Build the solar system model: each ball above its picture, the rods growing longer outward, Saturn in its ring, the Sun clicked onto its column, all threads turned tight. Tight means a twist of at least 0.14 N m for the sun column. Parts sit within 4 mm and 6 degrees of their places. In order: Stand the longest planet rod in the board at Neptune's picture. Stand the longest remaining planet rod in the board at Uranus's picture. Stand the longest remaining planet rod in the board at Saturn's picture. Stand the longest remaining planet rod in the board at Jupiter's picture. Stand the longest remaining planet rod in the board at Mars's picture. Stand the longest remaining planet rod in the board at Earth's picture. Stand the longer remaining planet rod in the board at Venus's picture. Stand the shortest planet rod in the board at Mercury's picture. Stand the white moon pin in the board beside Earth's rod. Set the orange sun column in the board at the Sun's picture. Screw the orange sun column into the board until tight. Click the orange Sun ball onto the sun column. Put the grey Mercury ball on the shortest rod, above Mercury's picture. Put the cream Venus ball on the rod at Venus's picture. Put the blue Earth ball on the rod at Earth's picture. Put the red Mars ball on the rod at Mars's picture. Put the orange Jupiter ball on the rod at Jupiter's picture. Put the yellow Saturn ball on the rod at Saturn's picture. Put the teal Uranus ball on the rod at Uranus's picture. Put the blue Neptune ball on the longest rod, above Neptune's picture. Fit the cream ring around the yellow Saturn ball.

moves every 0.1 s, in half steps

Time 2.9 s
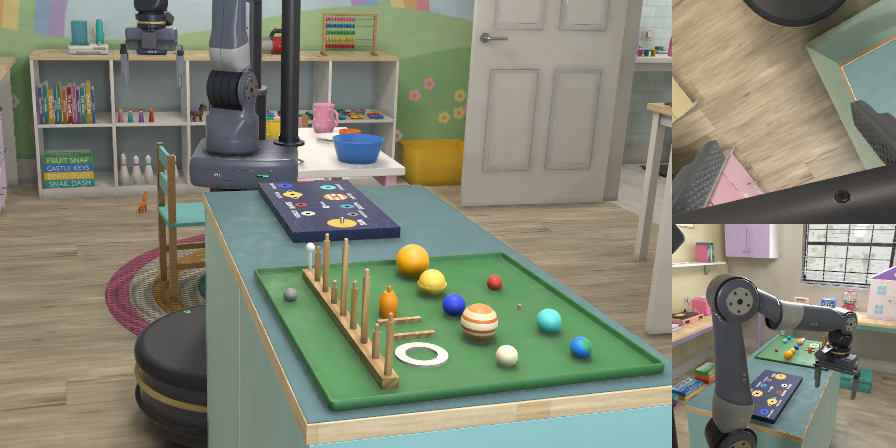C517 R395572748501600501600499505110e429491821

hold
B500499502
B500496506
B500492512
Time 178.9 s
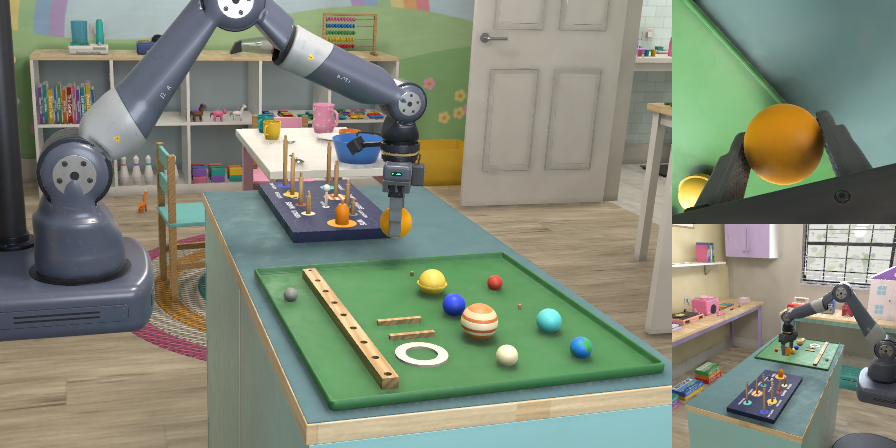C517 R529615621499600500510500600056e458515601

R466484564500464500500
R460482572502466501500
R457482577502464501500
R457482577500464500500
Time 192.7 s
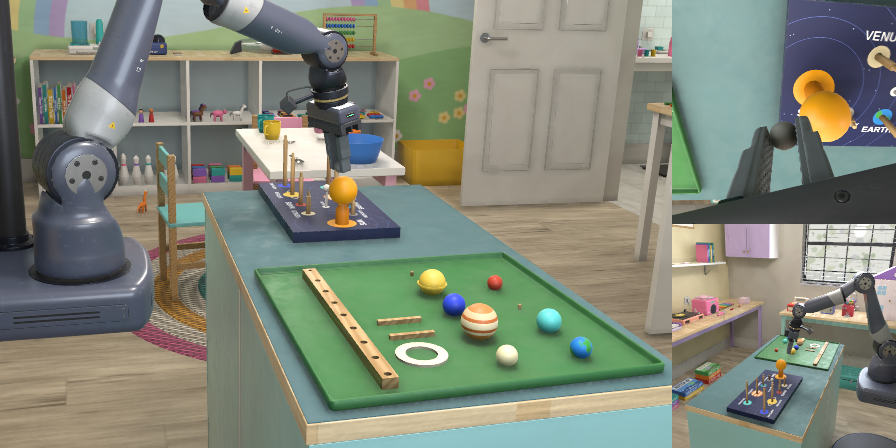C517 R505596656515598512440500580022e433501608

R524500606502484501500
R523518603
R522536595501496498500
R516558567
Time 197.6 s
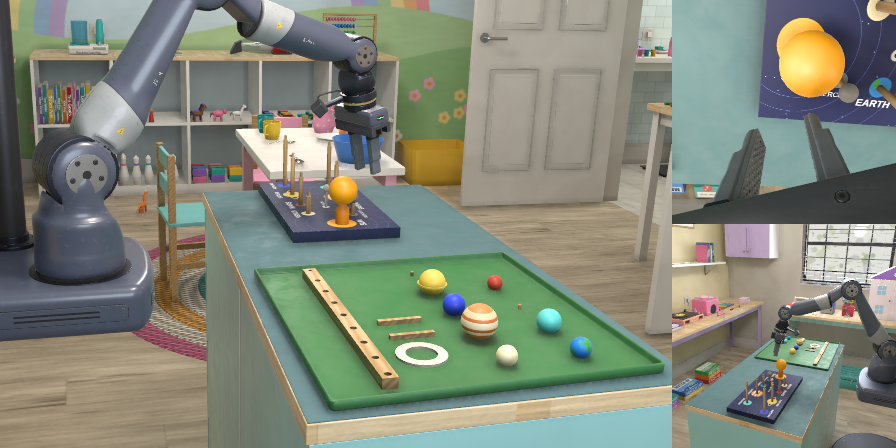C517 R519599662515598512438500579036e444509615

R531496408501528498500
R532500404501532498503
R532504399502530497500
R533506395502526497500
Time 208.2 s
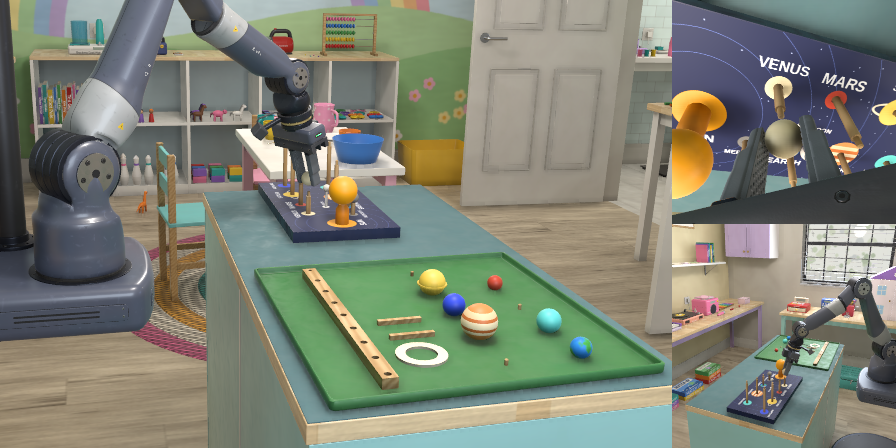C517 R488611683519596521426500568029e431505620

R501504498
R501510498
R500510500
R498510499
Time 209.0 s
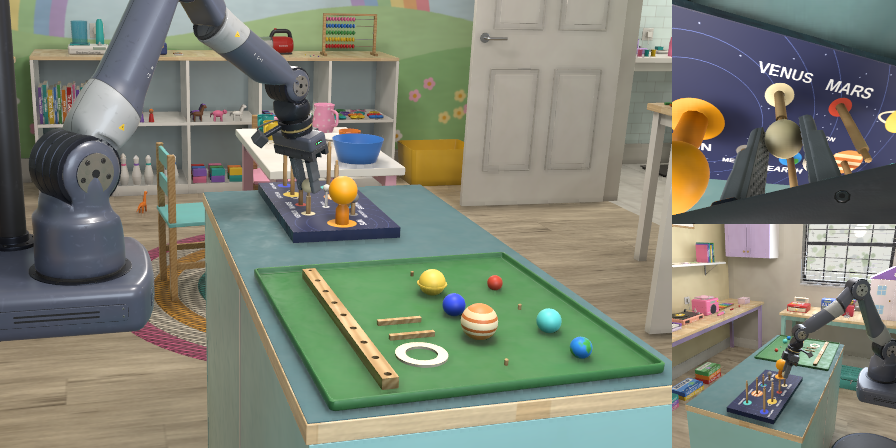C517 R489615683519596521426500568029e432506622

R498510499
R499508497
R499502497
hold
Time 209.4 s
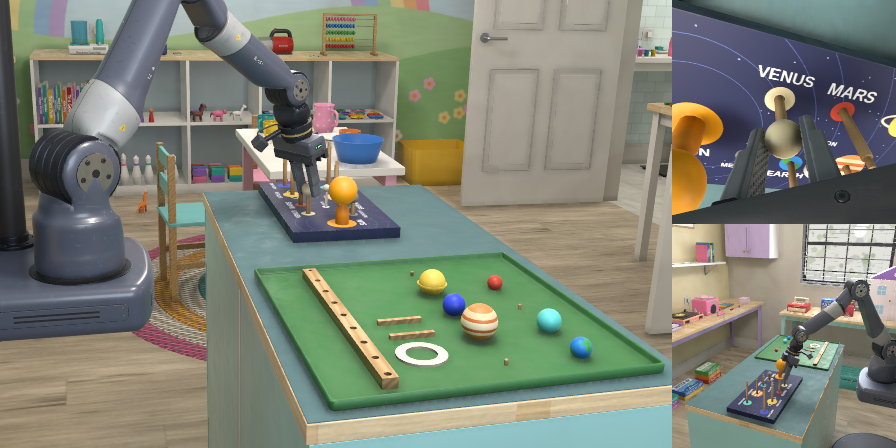C517 R489617683519596521426500568029e433507623

hold
R499498497500500500515
hold
hold
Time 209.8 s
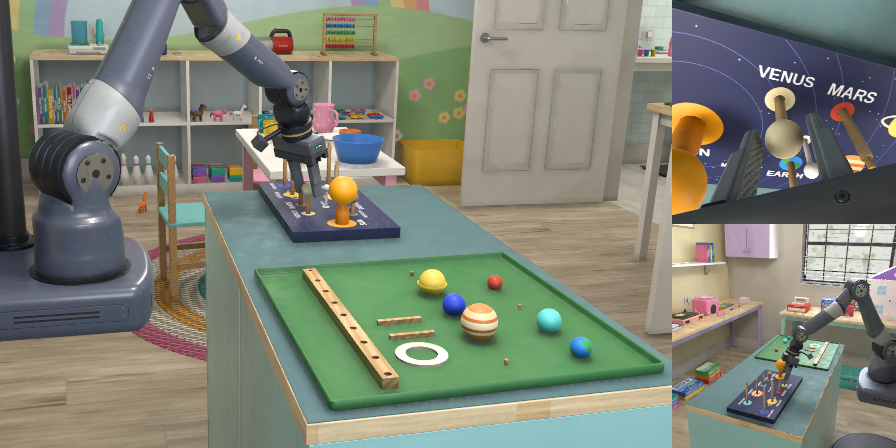C517 R489616683519596521426500568043e433507623

hold
R498494499
R498484499
R499472497
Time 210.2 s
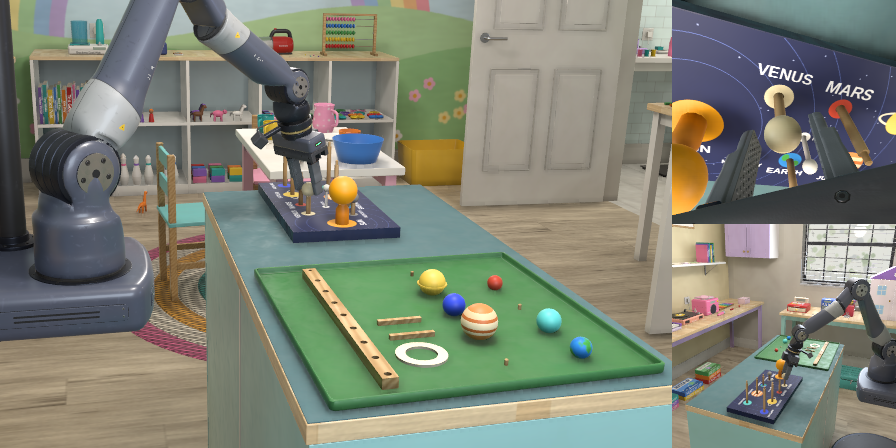C517 R488614683519596521426500568044e432506622

R499460497
R505448492
R513436480
R527436458
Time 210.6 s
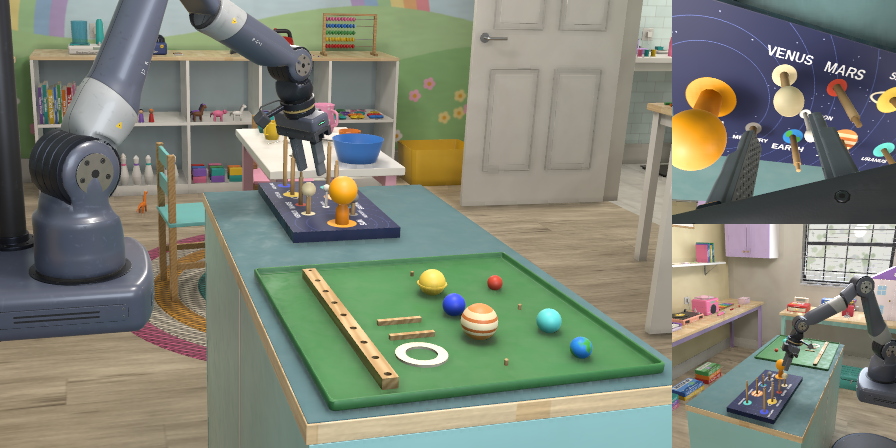C517 R491603680519596521426500568044e429503617

R544450433
R552466420501504498500
R553482418501510498500
R550492423502518497500
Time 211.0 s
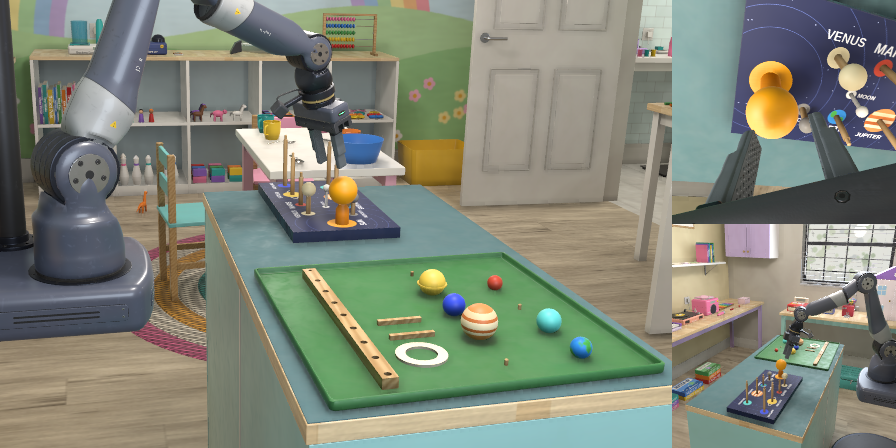C517 R501597664521595521430500571044e429500609

R550498427505528496500
R552502424506534494500
R556508417504532493500
R562510409503530492500
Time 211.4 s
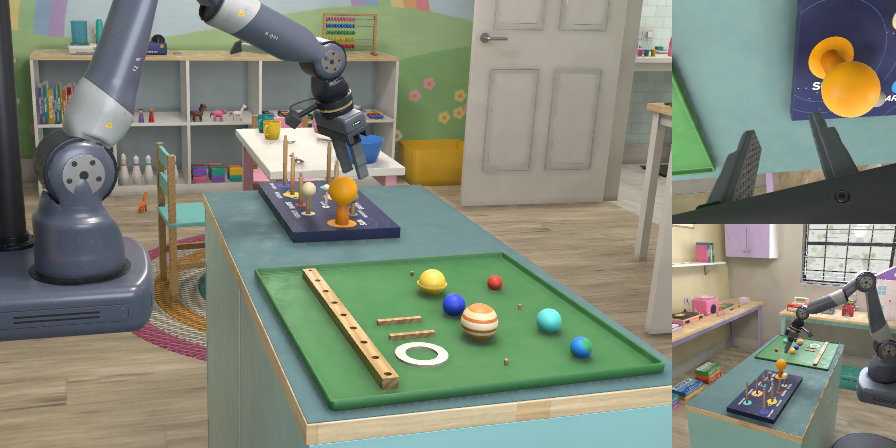C517 R513598647530594519448499586044e431499603

R563512407502526494500
R562514409502522494500
R563514407502522494500
R561514406502522494500
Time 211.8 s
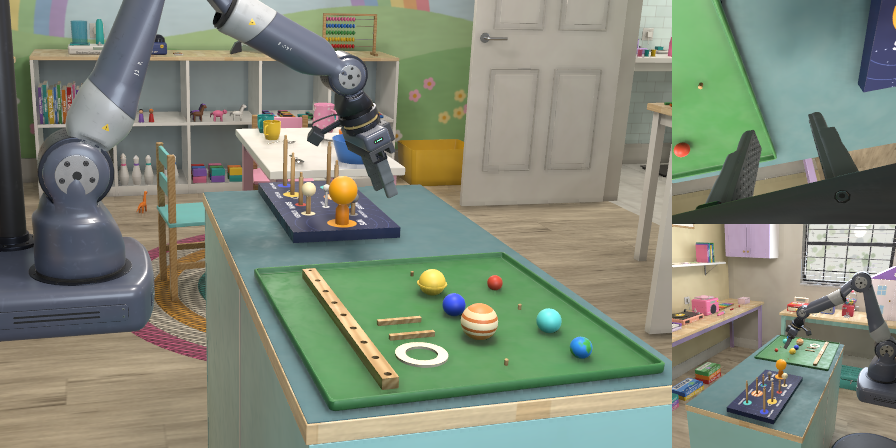C517 R527601627536592514464500593044e437500598

R560514408501522496500
R562514409501522496500
R560514408502522494500
R560512408502522494500
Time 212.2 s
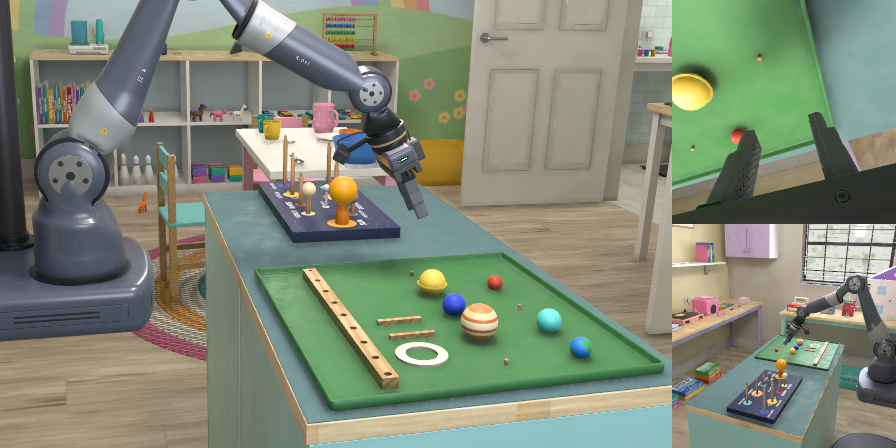C517 R538604609541591510478499598044e444504592

R561512406500522493500
R561514406499522494503
R561514406499522494500
R560514408502522494500
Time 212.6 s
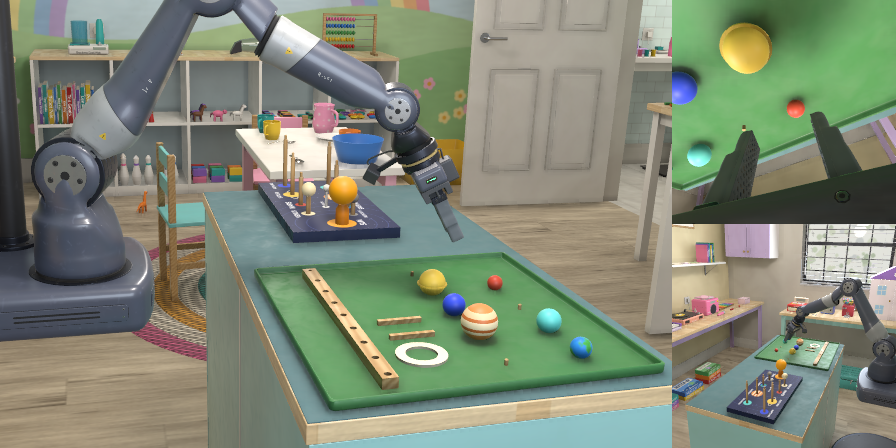C517 R551607589545589503494500600047e453509586

R558514407502522494500
R557512408499522494500
R560512408499522494500
R561512406499522494500
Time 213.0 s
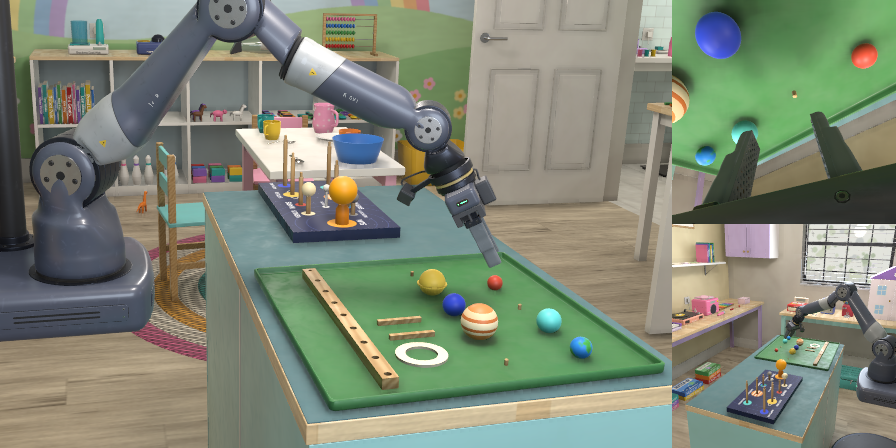C517 R566611566549587494513499599047e463518579

R558514407497522493500
R557512408497522493500
R557512408499522494500
R554512413497524493500
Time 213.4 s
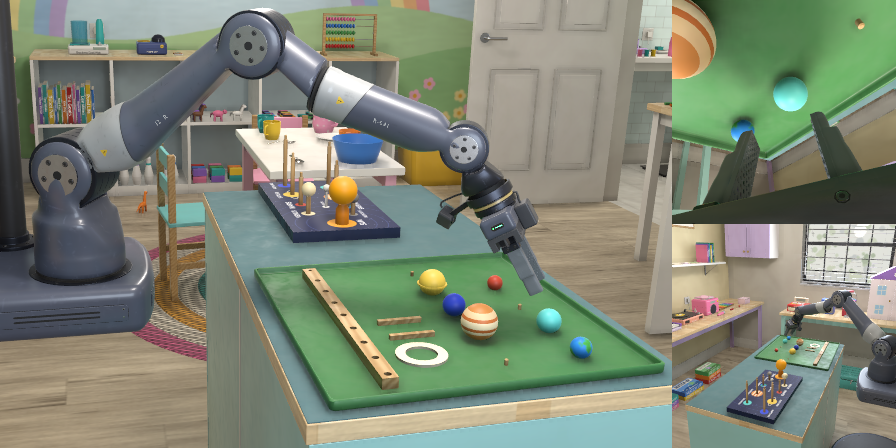C517 R579614545550585485529500596047e472530571

R546512425497530491500
R541512434498526492500
R543516435
R535520442
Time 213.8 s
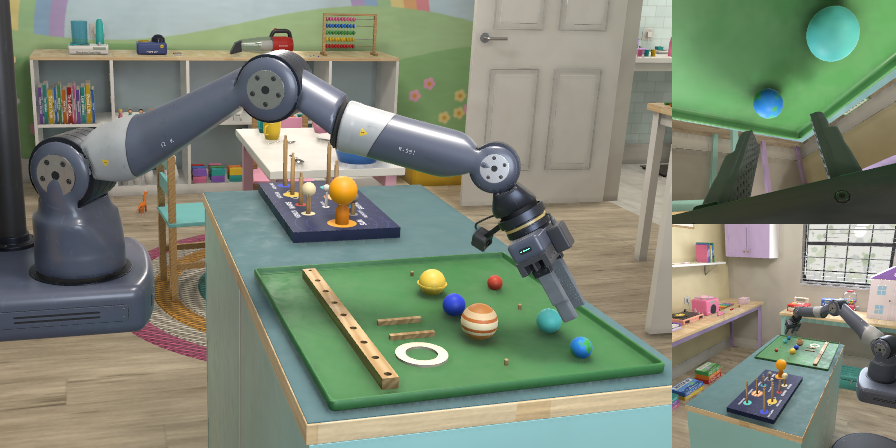C517 R588618530550583477542500591047e479544565

R521520464498500499500
R510514485
R503506495
hold
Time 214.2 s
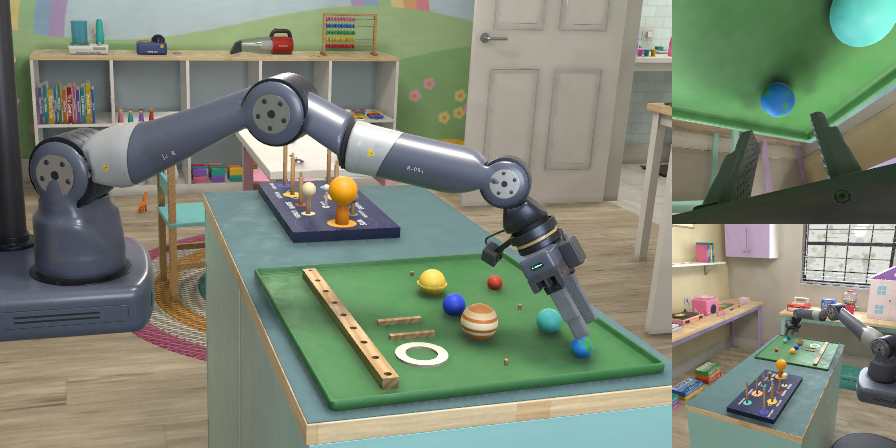C517 R591621527551583476542500591047e482552563

hold
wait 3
R498496503
hold
hold
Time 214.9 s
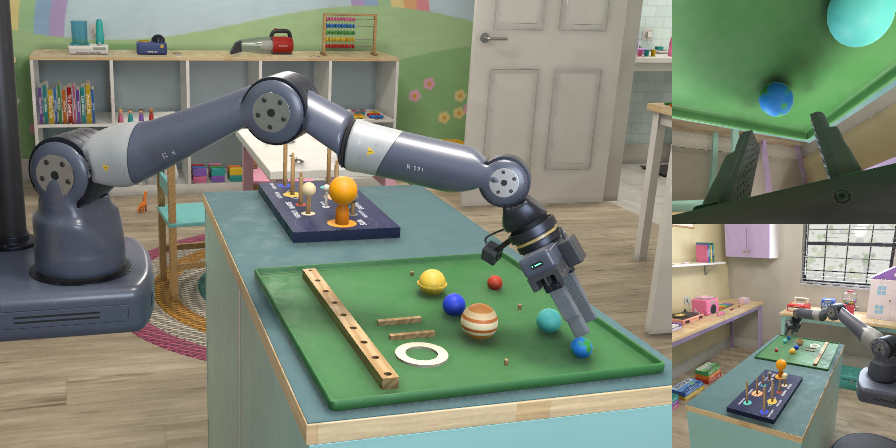C517 R591621527551583476542500591047e482552563

R497498501
hold
R497500501
R496516499
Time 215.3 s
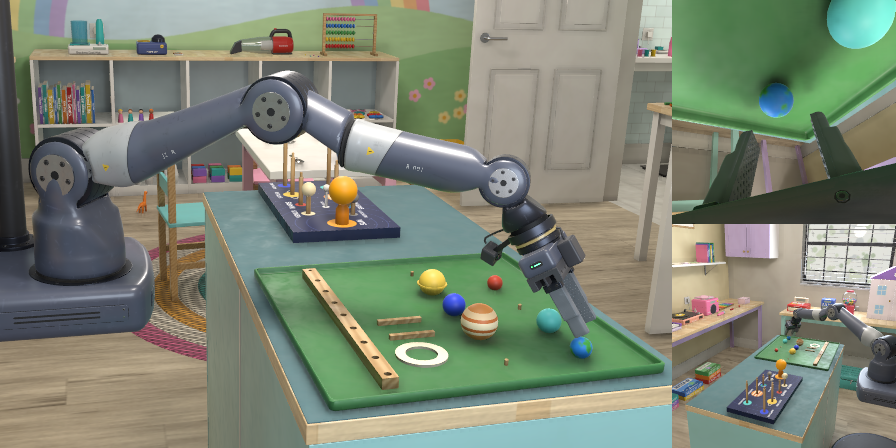C517 R591621527551583476542500591047e481552563

R496532499
R497538498
R498534499
R497522501
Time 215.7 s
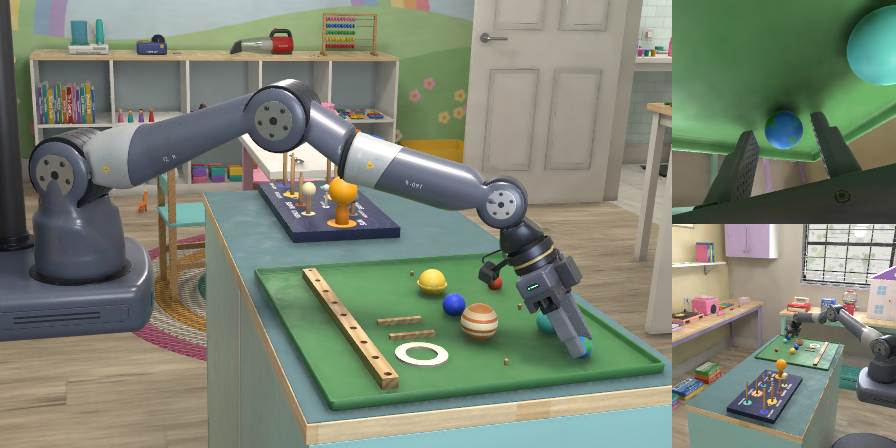C517 R590629527551583476542500591047e482555562

R499510502
hold
hold
R497498501
R497498501500500500460
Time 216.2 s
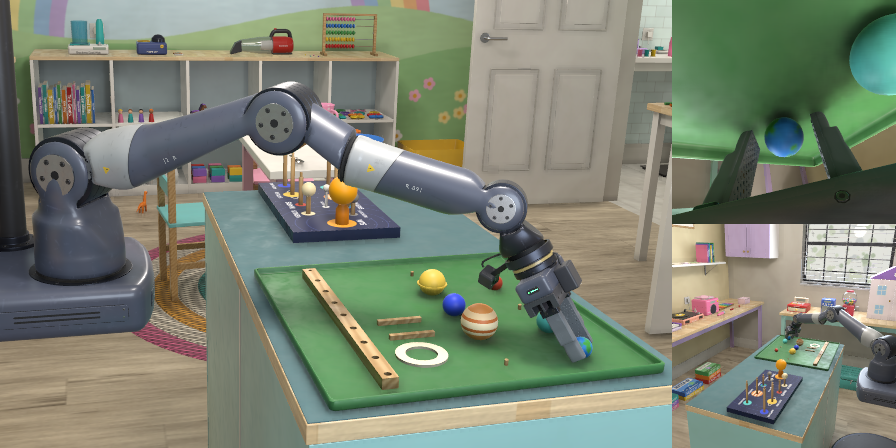C517 R590630527551583476542500591047e483556562

R498498499500500500460
R498498499500500500460
R497498501500500500467
hold
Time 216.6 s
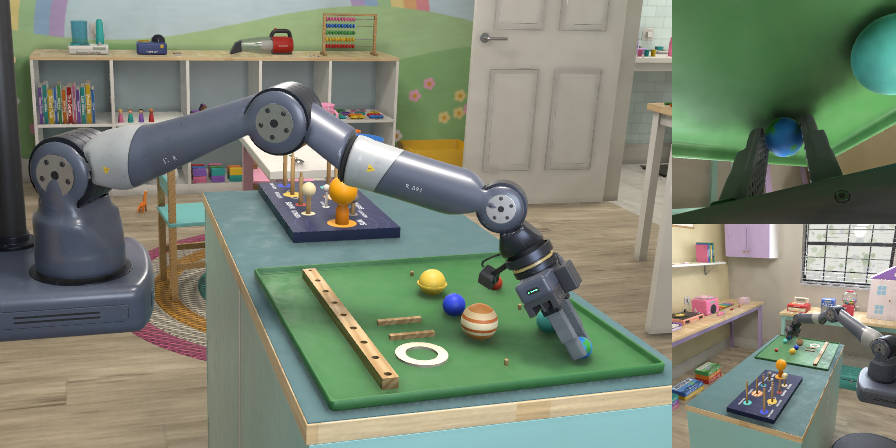C517 R590630527551583476542500591030e483556562

hold
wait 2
R498492499
R498484499
R497472501
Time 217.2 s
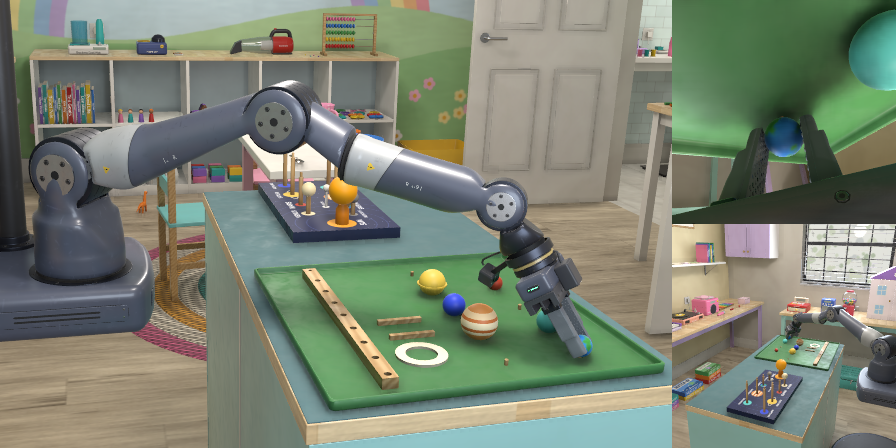C517 R590629527551583476542500591030e482555562

R498466503
R492456516
R483452534
R468454560
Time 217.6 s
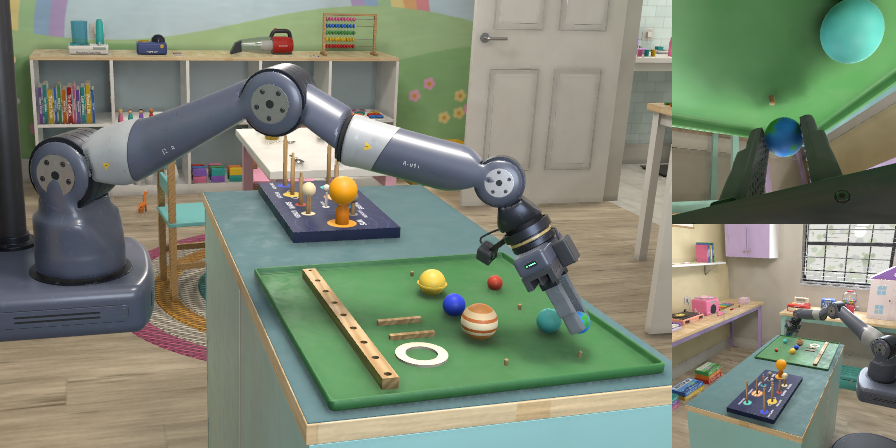C517 R589620531551583476542500591030e480547565

R459464581500498500500
R460476584500486500500
R463484579502472501500
R459488585502468501500
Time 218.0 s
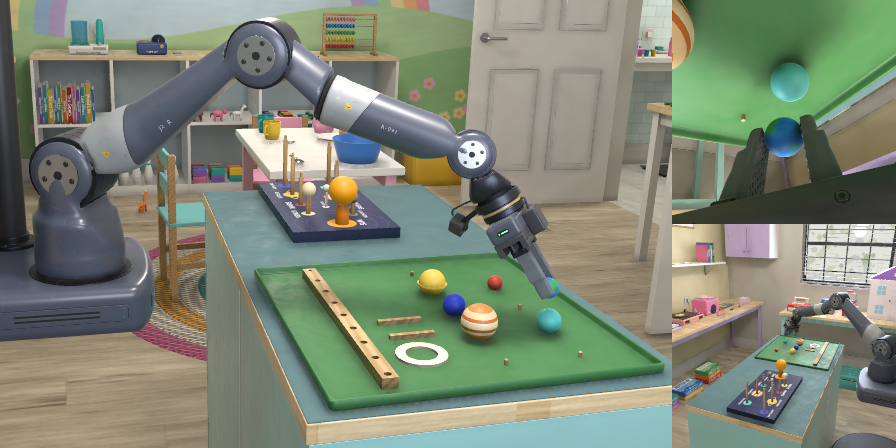C517 R581615548553583482533500595030e473532572

R454490597500472500500
R452492600500476500500
R452492600502478501500
R452492600502478501500
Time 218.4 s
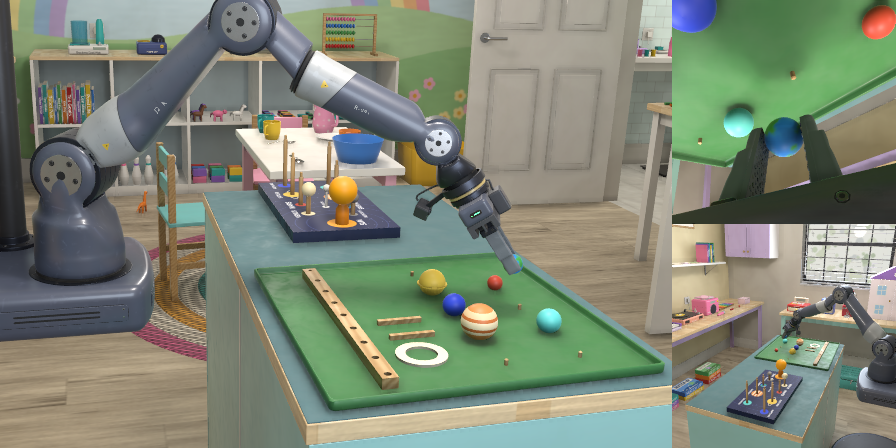C517 R571613569556583492514500599030e466521580

R450492599500478500500
R450492599500478500500
R451490602500480500500
R452490600500480500500
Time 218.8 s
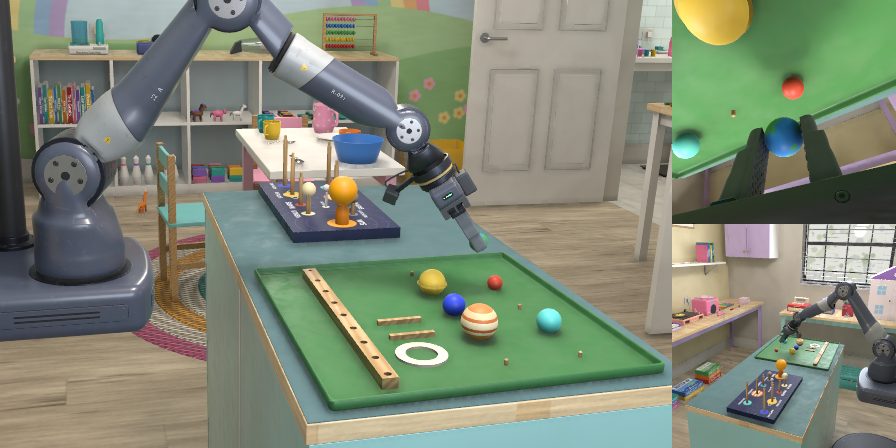C517 R561611591556583501498500600030e459514588

R450492599502478501500
R449492600502478501500
R452492600500480500500
R449492600500480500500
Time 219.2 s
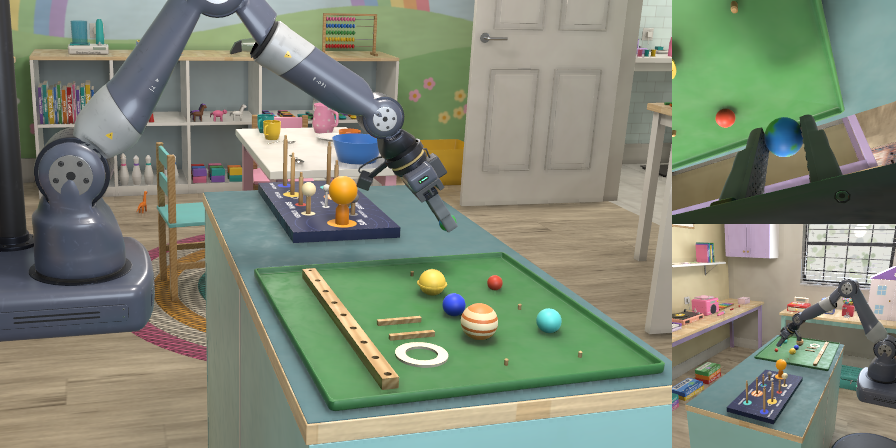C517 R551610613555583509483500598030e453510595

R449492600502478501500
R450492599502478501500
R450492599500478500500
R450492599500480500500
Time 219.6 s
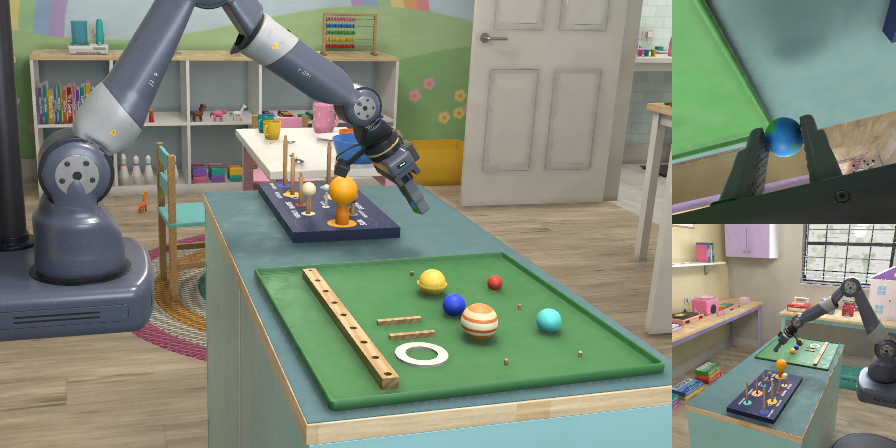C517 R540609635553583518467500594030e447507602

R450490599500480500500
R451492597502478501500
R448492598502478501500
R448492598500480500500
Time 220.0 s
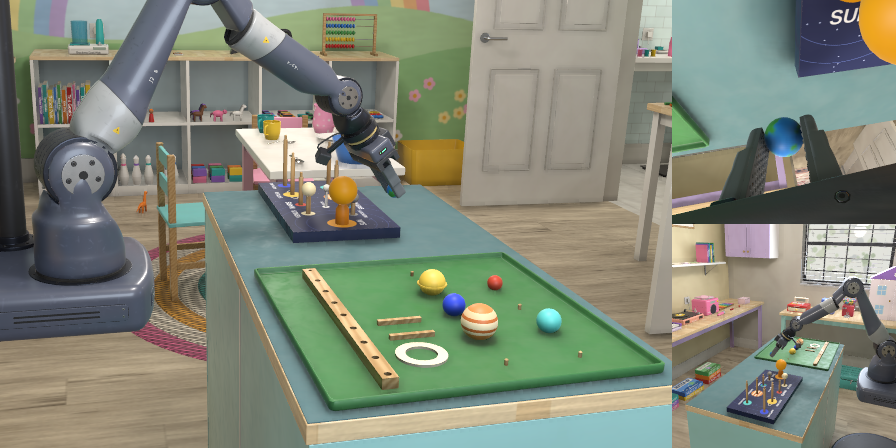C517 R530607657549583526453500588030e443506610

R448492598500480500500
R450492599502478501500
R450492596502476501500
R453494587500472500500
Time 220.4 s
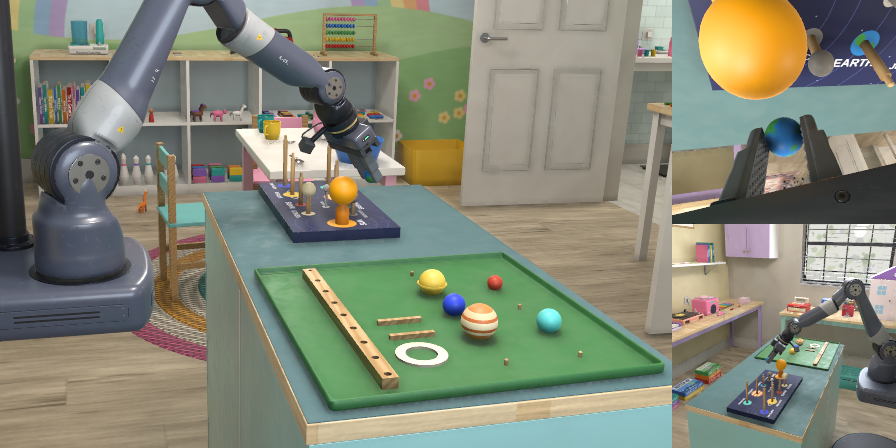C517 R519606679544583534439500579030e439507617

R459494578501470498500
R462498573503480499500
R463504569
R473510549
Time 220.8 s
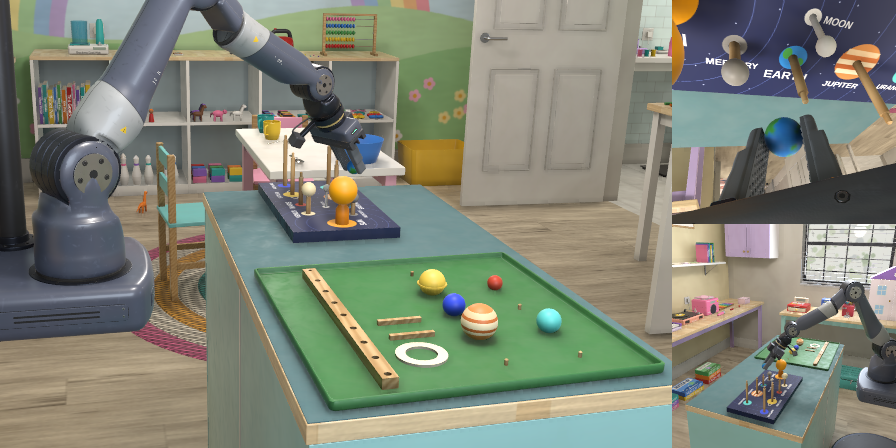C517 R511606696539583540428500570030e438510624

R484514528500500500500
R493510510
hold
hold
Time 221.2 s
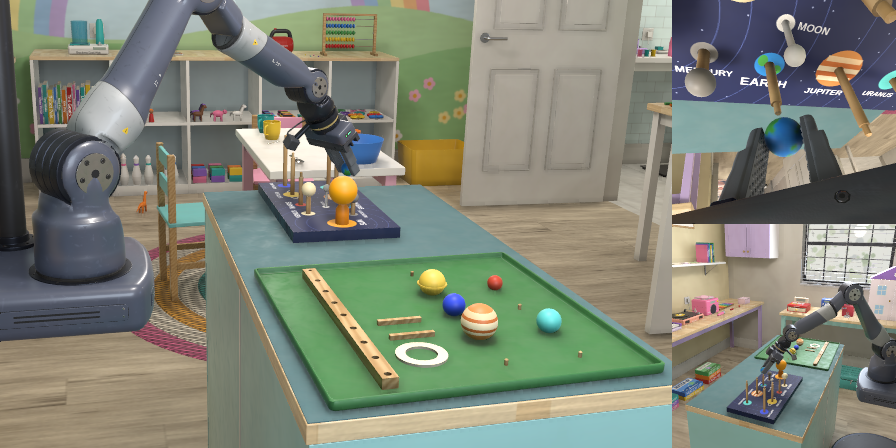C517 R509608700539583540428500570030e438511626

hold
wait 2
R499498494
hold
R501498496
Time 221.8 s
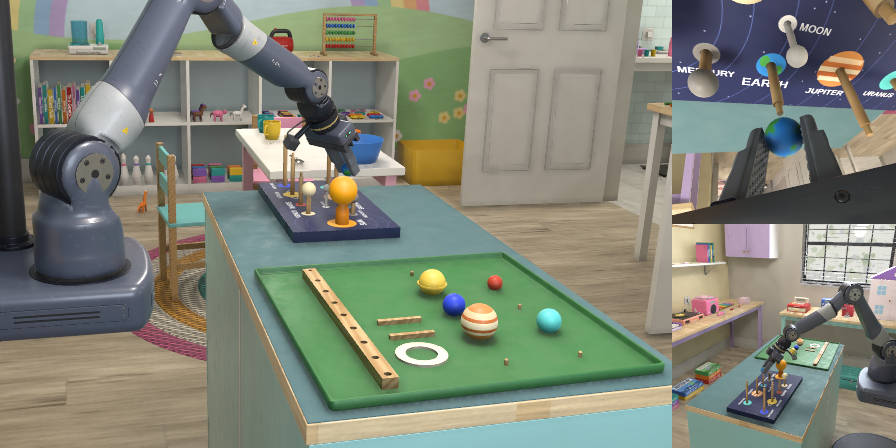C517 R509608699539583540428500570030e438511626

hold
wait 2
R498502499
R498506499
R498508499
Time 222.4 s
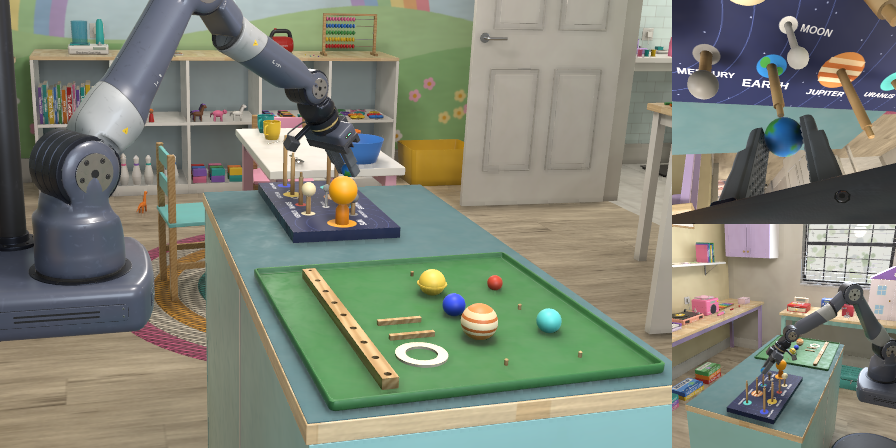C517 R509609700539583540428500570030e438512626

R499508497
R499508497
R499508497
R498508496
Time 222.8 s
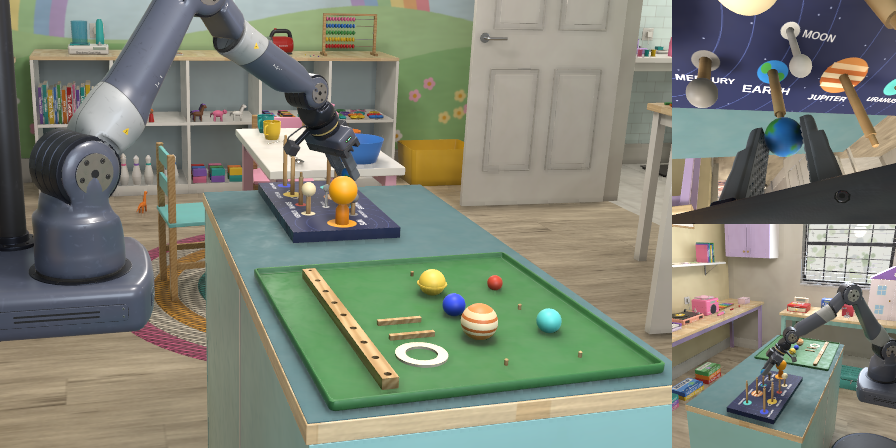C517 R510611700539583540428500570030e439512627

R498508496
R499504497
hold
hold
